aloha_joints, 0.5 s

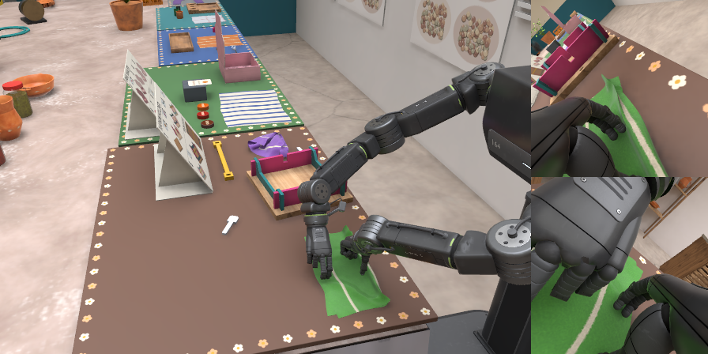R joints 63 12 -75 45 98 -56 -63, 601 -21 13, -1 0 -100, 15 99 0, 50, tips 13 8 104, 20 70 105, 5 70 105, -8 34 55, -18 33 50. L joints 67 22 -93 76 98 -44 -46, 506 -14 13, 0 0 -100, -3 100 0, 50, tips 13 -8 104, 20 -71 106, 6 -70 105, -8 -34 55, -18 -33 50. Torso joints 739. Base. Camera 929 833 851, -17 -84 -52, -98 22 -2
[1.162, 0.390, -1.631, 1.329, 1.709, -0.765, -0.798, 0.61, 0.013, -0.008, 0.104, 0.020, -0.071, 0.106, 0.006, -0.070, 0.105, -0.008, -0.034, 0.055, -0.018, -0.033, 0.050, 1.093, 0.210, -1.314, 0.786, 1.719, -0.975, -1.102, 0.62, 0.013, 0.008, 0.104, 0.020, 0.070, 0.105, 0.005, 0.070, 0.105, -0.008, 0.034, 0.055, -0.018, 0.033, 0.050, 0.739, 0.000, 0.000, 0.000]

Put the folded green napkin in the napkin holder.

[1.154, 0.386, -1.629, 1.314, 1.710, -0.765, -0.809, 0.62, 0.013, -0.008, 0.104, 0.020, -0.071, 0.106, 0.006, -0.070, 0.105, -0.008, -0.034, 0.056, -0.018, -0.033, 0.050, 1.089, 0.196, -1.310, 0.753, 1.721, -0.977, -1.124, 0.62, 0.013, 0.008, 0.104, 0.020, 0.071, 0.105, 0.005, 0.071, 0.105, -0.008, 0.034, 0.055, -0.017, 0.032, 0.050, 0.738, 0.000, 0.000, 0.000]
